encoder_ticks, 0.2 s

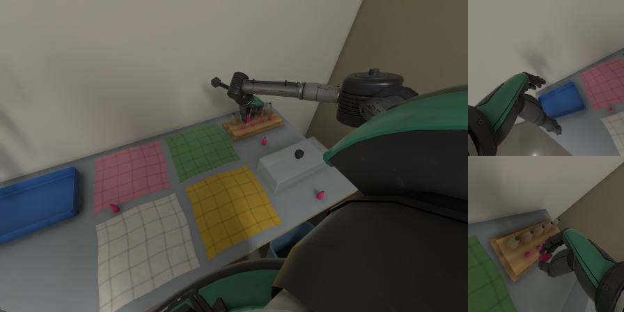R joints 65 57 -79 77 41 -79 99, 540 -455 98, -1 0 -100, 35 -94 -1, 13, tips 15 31 124, 25 58 126, 6 61 125, -10 43 56, -22 42 51. L joints 54 26 -14 102 30 -109 18, 546 240 376, 0 0 -100, -100 0 0, 96, tips 15 12 123, 21 -106 124, 4 -106 125, -13 -107 122, -28 -104 102. Torso joints 358. Base. Head -36 49. Camera 77 -46 592, 52 -38 -77, -58 -81 2
2788,2692,1144,2929,2513,1150,3177,13,15,31,124,25,58,126,6,61,125,-10,43,56,-22,42,51,2660,2342,1891,3205,2388,806,2257,96,15,12,123,21,-106,124,4,-106,125,-13,-107,122,-28,-104,102,358,0,0,2048,1643,2601

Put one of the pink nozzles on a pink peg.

2809,2634,1128,2833,2521,1148,3194,0,16,40,122,23,53,124,6,57,124,-10,42,57,-22,42,51,2661,2342,1891,3206,2388,804,2258,96,15,12,123,21,-106,124,4,-106,125,-13,-107,122,-28,-104,102,358,0,0,2048,1643,2601
